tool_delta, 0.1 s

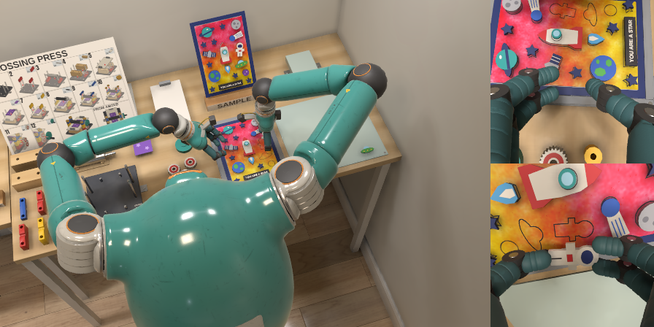R 5 1345 922, 0 100 1, -10 -1 100, 36, tips 0 -27 130, 12 25 130, -12 26 131. L -133 1302 866, 56 81 16, 27 1 -96, 26, tips 0 22 145, 12 -21 146, -12 -21 147. Base. Camera 1381, -4 85 53, 100 4 0

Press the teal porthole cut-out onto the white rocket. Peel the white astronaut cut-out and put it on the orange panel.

R501500502499500500485t500504499i500498499m500496499 L500500500500500500501t500500500i500499500m500499500 B500500500
